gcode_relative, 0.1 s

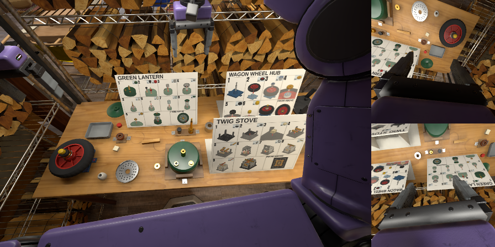R 562 -93 464, 0 0 -100, 0 100 0, 94. L 462 363 429, 0 0 -100, 0 100 0, 94. Base. Camera 117 -11 714, 54 -8 -84, -15 -99 0

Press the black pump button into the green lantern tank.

T1 G91 G1 X-1.2 Y1.6 Z-9.9 A0.0 B0.0 C1.5 S54.0
T2 G91 G1 X3.5 Y-1.2 Z-10.0 A0.0 B0.0 C-2.0 S54.0
